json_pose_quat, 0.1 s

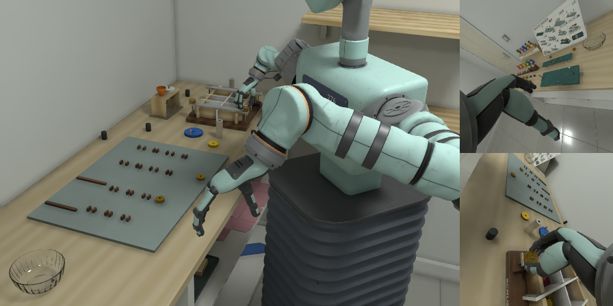R -36 -650 87, 0 0 -100, 100 9 0, 20, tips 11 22 104, 20 54 106, 6 55 104. L 483 315 361, 0 0 -100, -100 0 0, 81, tips 13 10 103, 18 -89 104, 3 -90 105. Base. Camera 754 893 828, -37 -79 -48, -91 42 2
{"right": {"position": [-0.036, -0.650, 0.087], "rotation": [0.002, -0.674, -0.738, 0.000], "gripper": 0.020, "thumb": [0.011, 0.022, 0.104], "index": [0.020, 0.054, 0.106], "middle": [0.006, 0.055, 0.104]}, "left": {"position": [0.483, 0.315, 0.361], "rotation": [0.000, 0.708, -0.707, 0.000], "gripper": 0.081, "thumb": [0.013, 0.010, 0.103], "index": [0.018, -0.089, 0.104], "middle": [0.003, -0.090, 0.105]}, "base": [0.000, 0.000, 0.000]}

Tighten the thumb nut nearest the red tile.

{"right": {"position": [-0.036, -0.649, 0.087], "rotation": [0.002, -0.730, -0.683, 0.000], "gripper": 0.005, "thumb": [0.015, 0.042, 0.098], "index": [0.018, 0.041, 0.102], "middle": [0.005, 0.047, 0.101]}}
